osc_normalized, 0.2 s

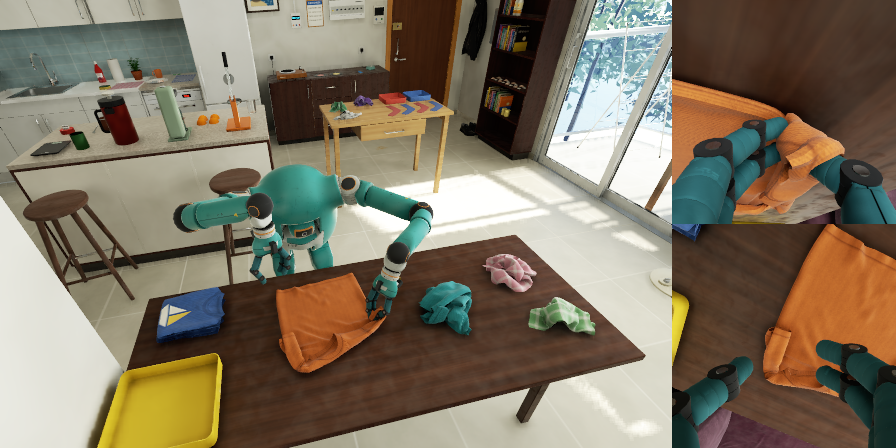R 551 -137 242, 9 -1 -100, -49 87 -5, 50, tips 0 -34 145, 12 33 147, -12 34 146. L 620 170 34, 23 -40 -89, 92 38 6, 0, tips 0 8 147, 12 -5 148, -12 -5 148. Base. Camera 1347 -99 959, -80 17 -58, 24 97 -5

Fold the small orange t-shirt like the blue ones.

[0.000, 0.000, 0.000, 0.000, 0.000, 0.000, 0.21, 0.000, 0.000, 0.000, 0.000, 0.000, 0.000, 0.000, 0.000, 0.000, -0.040, -0.142, 0.001, -0.002, 0.012, -0.043, 1.00, 0.000, 0.000, 0.000, 0.000, 0.000, 0.000, 0.000, 0.000, 0.000, 0.061, 0.034, 0.045]
